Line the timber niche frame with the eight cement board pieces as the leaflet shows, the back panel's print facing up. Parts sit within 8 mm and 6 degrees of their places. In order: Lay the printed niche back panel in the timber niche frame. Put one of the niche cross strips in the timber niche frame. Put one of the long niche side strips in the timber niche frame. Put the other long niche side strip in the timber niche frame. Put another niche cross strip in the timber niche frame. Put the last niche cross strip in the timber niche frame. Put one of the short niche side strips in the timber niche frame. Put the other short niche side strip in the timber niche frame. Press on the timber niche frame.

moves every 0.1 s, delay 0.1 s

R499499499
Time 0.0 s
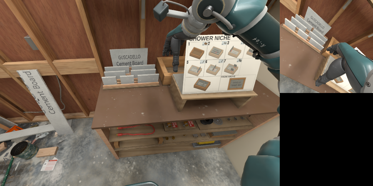C547 R534557343500600500486500599096t515488623i521606624m504606625r487607622l472604602e607546294 E492547

B500500504
B501499513
B502497526
R498500499 B504495539
B505494551
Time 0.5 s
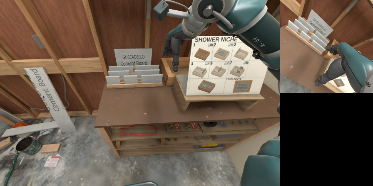C547 R534557344500600500486500599096t515488623i521606624m504606625r487607622l472604602e608546292 E492547

B506494560
B506493567
B506492572
B506492575
B507492576
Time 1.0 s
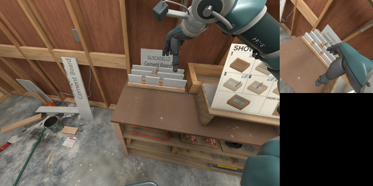C547 R534557344500600500486500599096t515488623i521606624m504606625r487607622l472604602e608546290 E492547

B507492574
B507493570
B506494564
B505494555
B504495545
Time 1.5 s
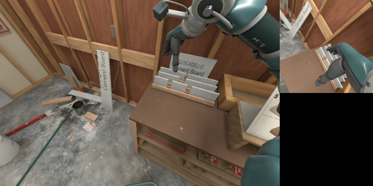C547 R534557343500600500486500599096t515488623i521606624m504606625r487607622l472604602e608546291 E492547

B503496534
B501498521
B500499509
B498496508
B496489518
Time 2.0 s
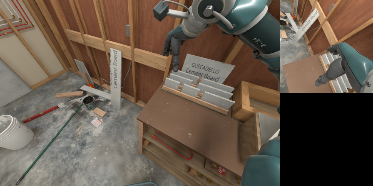C547 R534557343500600500486500599096t515488623i521606624m504606625r487607622l472604602e607546293 E492547

B493480533
B490472547
B488465558
B486460565
B486457570
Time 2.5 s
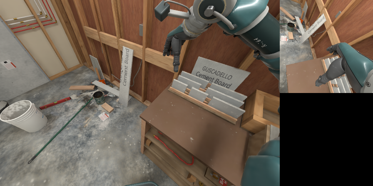C547 R534557344500600500486500599096t515488623i521606624m504606625r487607622l472604602e607546291 E492547

B486456574
B486456574
B486458572
B487461566
B488466558
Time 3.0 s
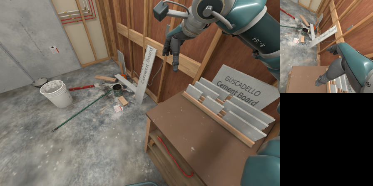C547 R534557344500600500486500599096t515488623i521606624m504606625r487607622l472604602e606546292 E492547

B490472548
B492479536
B495487522
B498495509
hold
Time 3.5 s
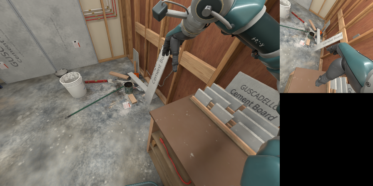C547 R533557344500600500486500599096t515488623i521606624m504606625r487607622l472604602e606546294 E492547

hold
hold
hold
E498500
E484496
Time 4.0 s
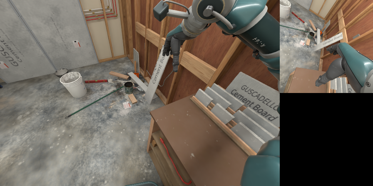C547 R534557343500600500486500599096t515488623i521606624m504606625r487607622l472604602e607546294 E492547

E456490
E422482
E392474
E371469
E362467
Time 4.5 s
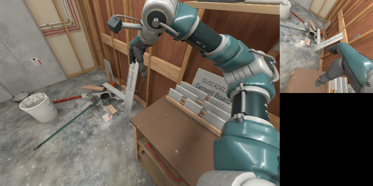C542 R494559346500600500453500588096t515488623i521606624m504606625r487607622l472604602e579548324 E472542

E367469
E386474
E417481
E452489
hold
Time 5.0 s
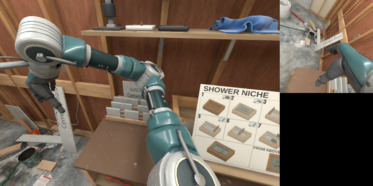C534 R428562317500600500410500545096t515488623i521606624m504606625r487607622l472604602e510551349 E437534

hold
hold
hold
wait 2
R496497499497501504500t500504501i500497501m500496500r500496500l500497502
R491496500493501507500t500509501i500491501m500491500r500491500l500493504
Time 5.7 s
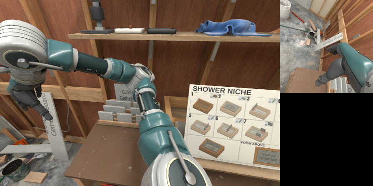C533 R424562313500600500408500540096t515488623i521606624m504606625r487607622l472604602e505551349 E434533

R488495502490502510500t500511501i500489501m500488500r500488500l500491504
R486493503488502512500t500513500i500488500m500488500r500488500l501491504
R485493502487502513500t500512500i500489500m500488500r500488500l501492503
R485493501486503514500t500512500i500489500m500488500r500488500l500491502
R485493501486503514500t500514500i500489500m500488500r500488500l500488501
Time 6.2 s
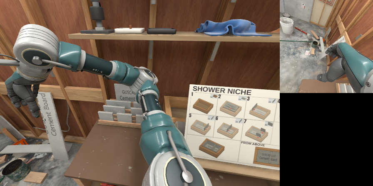C533 R416559314481596481411491544071t515504624i521590626m504590625r488590622l473593608e509556350 E434533

R485492501487502513500t500512500i500489500m500488500r500488500l500486500
R486491501487501513500t500510500i500488500m500488500r500488500l500488500
R487491500486501513500t500509500i500488500m500488500r500489500l500493500
R488490500486501513500t500508500i500494500m500495500r500495500l500494500
R488489500486501513500t500503500i500496500m500496500r500496500l500496500
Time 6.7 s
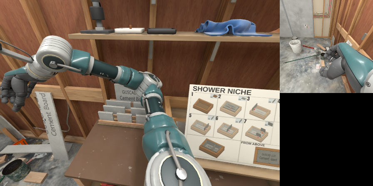C533 R407554314458581459415482550035t515521624i521572626m504571625r488571622l472574609e514561351 E434533

R489489500486501513500m500499500
R490489500486501512500t500504499i500496499m500497499
R492488500486501512500t500502500i500499500m500499500
R492488500486500513500t500501500
R493488501486500513500
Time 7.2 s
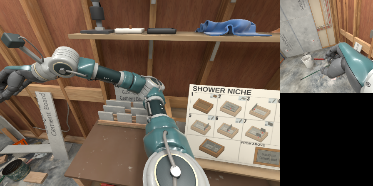C533 R400547314442556441421478557024t515527624i521566625m504567625r488568622l472570609e517566351 E434533

R495487502486500512500e508505500
R496487502486500512500
R497487502486500512500
R498487503486500512500
R499487504486499512500
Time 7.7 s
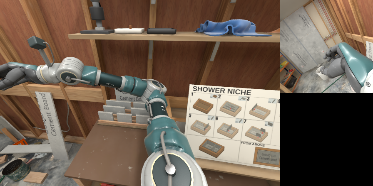C533 R397539316433524430426476563026t515526624i521567626m504567625r488567622l472570609e520570351 E434533

R500487504485499513500
R502487504485499513500
R503487505486499512500
R503487506486499512500
R504488506486499512500
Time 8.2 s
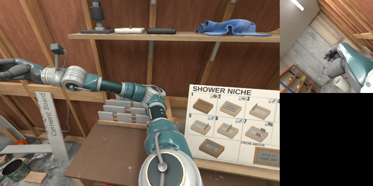C533 R397531319433488427430477568026t515526624i521567626m504567625r488567622l472570609e519577350 E434533

R506489508486499512500
R507489510486499512500
R508490510485499513500
R509491510485499513500
R510492511486499513500
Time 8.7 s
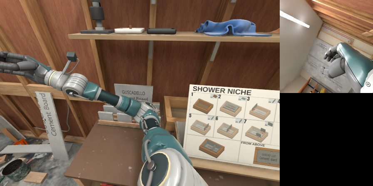C533 R400523325441455433433481572026t515526624i521567626m504567625r488567622l472570609e511598343 E434533

R511492512487498513500
R512493513487498513500
R513494513486499513500
R513495513486499513500
R514496513487498514500
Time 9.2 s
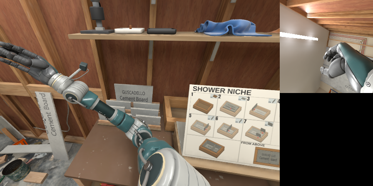C533 R407519334457427447436484575026t515526624i521567626m504567625r488567622l472570609e501615331 E434533

R515497514487498514500
R516499515487499514500
R516500515487499514500
R516500514487499514500
R517501515488499514500
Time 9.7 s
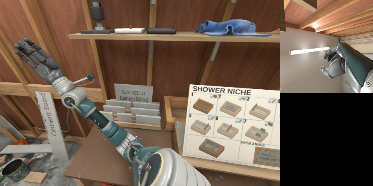C533 R416517344479408467437486577026t515526624i521567626m504567625r488567622l472570609e492625319 E434533

R518503515488499515500
R518504515488498515500e485506481
R518505514489499515500e485505481
R518506513489499515500
R518508514489499516500
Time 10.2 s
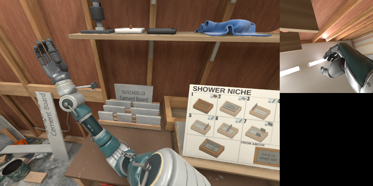C533 R426519354506401488439487578026t515526624i521567626m504567625r488567622l472570609e484629307 E434533

R517508513490499515500
R511505507494500509500e495500496
hold
hold
R501499498
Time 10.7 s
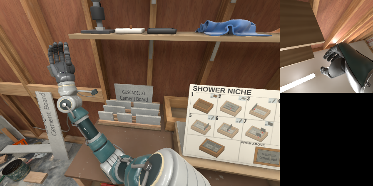C533 R434523361525403502441486580026t515526624i521567626m504567625r488567622l472570609e479630303 E434533

hold
hold
R501498497
R501498496
R501498497
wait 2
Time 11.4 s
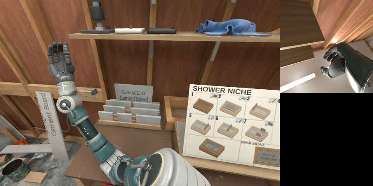C533 R434522360525403502441486579026t515526624i521567626m504567625r488567622l472570609e479630302 E434533

R508504506497499503500e505500504
R517509514493498507500e508502505
R525513523490498509500e510503506
R529517529488497511500e508503502
R532518531487497513500e508502503
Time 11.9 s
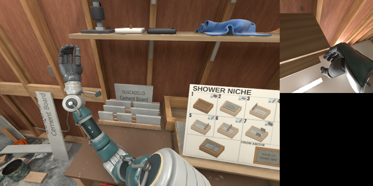C533 R442527369535407514440489579026t515526624i521567626m504567625r488567622l472570609e482631304 E434533

R532519530487496513500e504502500
R532520530487496513500e505502501
R532521529487497514500e506501503
R532522528487497514500e502501500
R531523527488497514500
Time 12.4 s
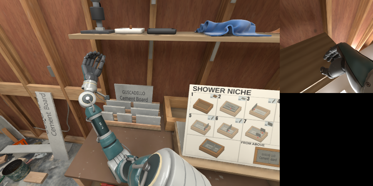C533 R460539387554425537437493577026t515526624i521567626m504567625r488567622l472570609e485632304 E434533

R530525524488497515500e503502500
R529527522488498515500e509502505
R529528520489498515500
R527528519490499516500
R523526516491500517500
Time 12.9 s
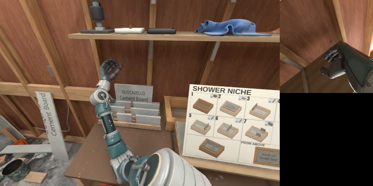C533 R476555401569452554435491576026t515526624i521567626m504567625r488567622l472570609e487634304 E434533

R520524514491501517500e498497503
R517521511491502517500e501496508
R514516509492503517500
R508509506493504517500
R503504504494504517500
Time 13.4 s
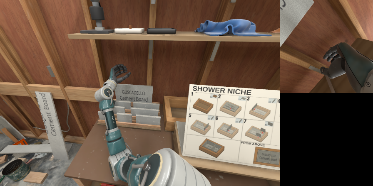C533 R486568409581485556442484580026t515526624i521567626m504567625r488567622l472570609e485632305 E434533

R500501502494505517500e485484511
R501499502494505517500e489483515
R502498502495505517500
R501499502495505517500
R500500502494505517500
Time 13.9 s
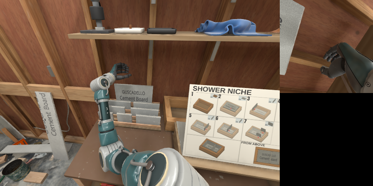C533 R486570411586518549456476587026t515526624i521567626m504567625r488567622l472570609e475623309 E434533

R501501503494505518500
R502503503494504518500
R503505504494504517500
R503506505494504517500
R503506505494504517500
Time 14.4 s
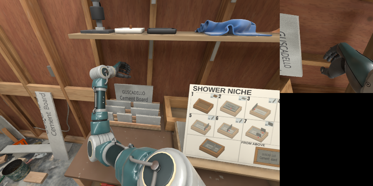C533 R487574413578550538472475593026t515526624i521567626m504567625r488567622l472570609e465610312 E434533

R503508505494503517500
R504509506494503517500
R504508507494504517500
R504508507494504518500
R505509507494503518500
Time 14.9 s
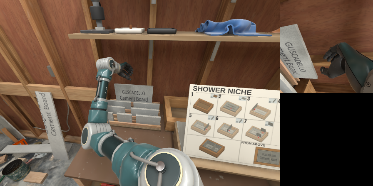C533 R487580417559576525486479597026t515526624i521567626m504567625r488567622l472570609e461599317 E434533

R505509508494503517500
R505509508494503517500
R506509509494504518500
R507509509494504518500
R508508509494503517500
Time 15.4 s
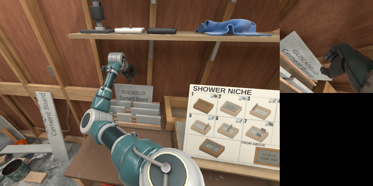C533 R489586422532594512498488599026t515526624i521567626m504567625r488567622l472570609e462588323 E434533

R508508508495503517500
R508508508495504517500
R507507507496503514500
R505505506497502511500
R503502502498501506500
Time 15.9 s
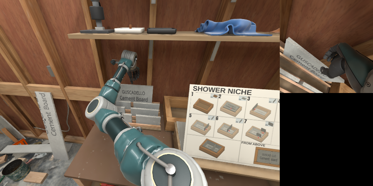C533 R491592427503600501505498600026t515526624i521567626m504567625r488567622l472570609e466579330 E434533

hold
hold
hold
R501499499e501497501
Re494483498
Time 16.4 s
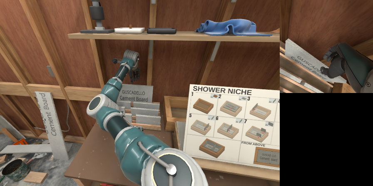C533 R492592427500600500506500600026t515526624i521567626m504567625r488567622l472570609e468577332 E434533

R501498499e490471496
R500497498501500500500e489465494
R500498498
hold
Re498453495
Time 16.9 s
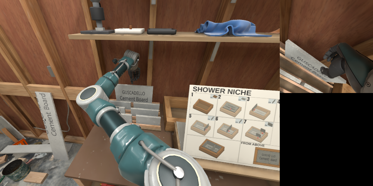C533 R492592427500600500506500600026t515526624i521567626m504567625r488567622l472570609e463565329 E434533

R501498499e499435492
Re505450494
R501498498e510465498
Re511473500
hold
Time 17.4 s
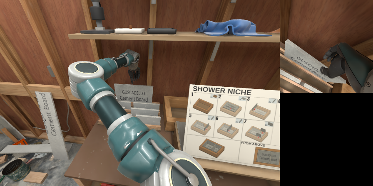C533 R492592427500600500506500600026t515526624i521567626m504567625r488567622l472570609e463542326 E434533

hold
hold
R500508499t500503500i500497500m500497500r500497500l500496500
R501518500500501501500t500506499i500496499m500498499
R502523500t500502500i500497500m500498500l500498500
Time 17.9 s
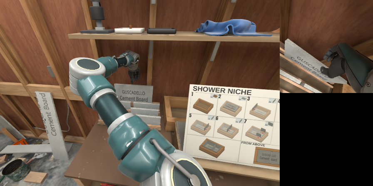C533 R492595428500600500506500600023t515528624i521566626m504566625r488566622l472568609e464539325 E434533

R501521500501501501500t500504499i500497499m500498499l500499500
R500517498t501512497i500493498m500496499e501508504
R501512498t500501500i500499500m500499500e502506504
R501506498t500505499i500497500m500499500r500497500l500497500e502505504
Rt499493502i500504501m500502501r500499500l501500500e502504503
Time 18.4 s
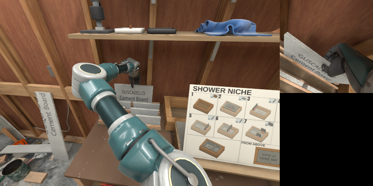C533 R492604428499600501507500600012t515534623i521561625m504563625r488564622l472566609e464543327 E434533

Ri500503501r500501500l500501500
Rt500493502r500502500
Rt500498500i500501500r500501500
Rt500504500i500496500m500497500r500497500l500497500
Rt500508499i500494499m500495500r500495500l500495500
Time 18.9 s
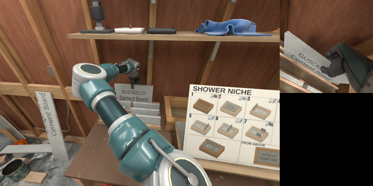C533 R492605428499600501507500600020t515529625i521564626m504564625r488565622l472567609e464543327 E434533

Rt500506500i500494500m500495500r500495500l500495500
Rt500501500i500494500m500495500r500495500l500495500
Ri500500499m500495500r500495500l500495500
Rm500495500r500495500l500495500
Ri500502500m500497500r500494500l500495500
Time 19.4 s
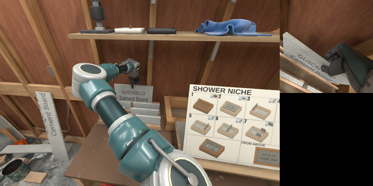C533 R492605428499600501507500600011t515532625i521558625m504557626r488557622l472559609e464543327 E434533

Rt501511497i500494499m500499499l500496500
Rt502520493i499488497m500497497r500497499
R501500498t503526490i499486495m500495497r501496498
Rr501495498
Rt502523491r501495498l501499500
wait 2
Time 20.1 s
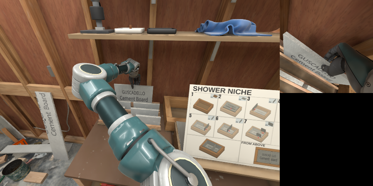C533 R492605428499600501507500600007t515534624i521556625m504556625r487555622l472554609e464543327 E434533

R501489498504500500500l500498499
R500477497508500499500
R500463495513501499500
R500453491516501499500e489481480
R500451488517500499500e488480477
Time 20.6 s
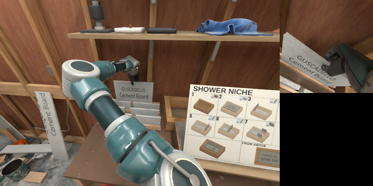C534 R492595427500599514507486599007t515534624i521556625m504556625r487555623l472554609e461539321 E434533

R502455485517500499500e488485477
R516467481513502499500e491490482
R532477477508503499500e497493491
R543486475504504499500t499522492i499486495e503493499
R548493475501504499500e507494505
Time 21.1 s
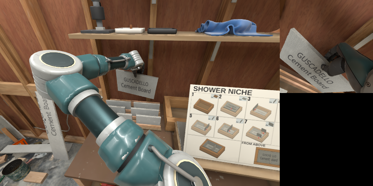C533 R501577419503593536509464593007t517535624i521558626m504556625r488553622l472552608e456531310 E434533

R549497477499504499500e511495511
R549497479499504500500e514494514
R550497480499504500500e518493517
R551497481499504499500e521493519
R551496483499504499500e523494520
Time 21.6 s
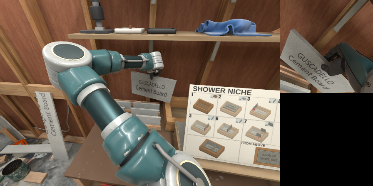C533 R527577408506594535516465592007t516535624i520558626m504556625r488553622l472552608e461527315 E434533

R552497484499504500500t498521492i500485494e526495522
R552497485499504500500e529496523
R552497486499504499500e532496522
R551498486499504499500e534497522
R551498487499504499500e536499522
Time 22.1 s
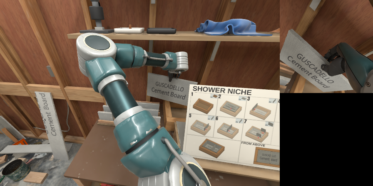C533 R555577401510594531523467592007t516534624i522558626m504556625r488554622l472552608e475524325 E434533

R552498487499504499500e538500521
R552499487499504500500e540501520
R551499487499504500500e540503518
R548499486499505499500t497521492e538505515
R541499487500505499500e532505512
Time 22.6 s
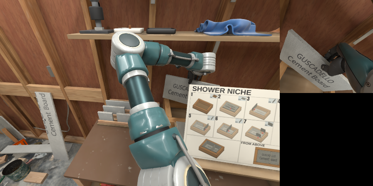C533 R583578395512595528529470591007t516534624i522558626m504556625r488554622l472552608e494523336 E434533

R531498490500503499500
R517498493500502499500
hold
hold
hold
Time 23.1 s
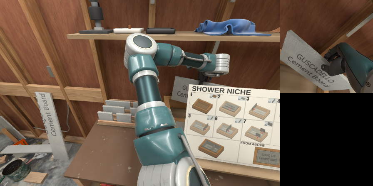C533 R594578391514595527533470590007t515534624i522557626m504556625r488554622l472552608e504525339 E434533

hold
hold
R501505500499500501500
R501514502497500501500
R502518502496498501500
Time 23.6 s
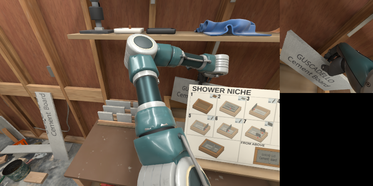C533 R594581392513596525533472590007t515534624i522557626m504556625r488554622l472552608e504525340 E434533

R501516501495496502500
R501513499495493502500
R502511497495491502500t497521492r501495497
R502510497494490502500
R501510497494490502500
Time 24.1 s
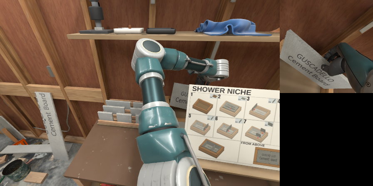C533 R595590392507598517523482596007t515534624i522557626m504556625r488554622l472552608e510529342 E434533

R501510497495490501500
R501510498495491501500m501496498r500496498
R501510498495491502500
R501510499494491502500
R501511500494492502500
